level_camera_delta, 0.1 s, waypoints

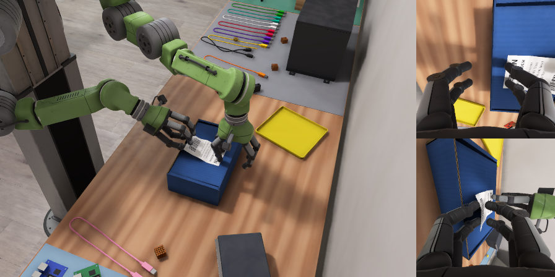R -32 777 747, 85 49 -18, 47 -87 -16, 8, tips 18 -17 146, 18 7 143, -18 8 143, -18 -15 147. L 102 794 693, 7 100 -2, -92 8 38, 58, tips 18 41 146, 18 -33 146, -18 -33 146, -18 47 146. Base. Camera 891, 2 72 69, 100 -3 0

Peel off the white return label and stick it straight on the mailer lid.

R463496488500499500499t500503500i500502502m500502501r500504498 L502517501499499496449t500483497i500515494m500515494r500471494 B500500500
